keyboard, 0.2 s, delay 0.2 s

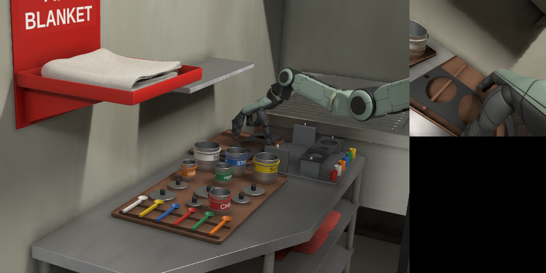R 201 664 2142, 0 100 0, -88 0 47, 109, tips 19 -9 148, 30 116 152, 8 121 150, -13 48 80. Base. Camera 716, 1 30 95, 100 -5 0

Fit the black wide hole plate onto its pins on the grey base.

> d1 f8 w1
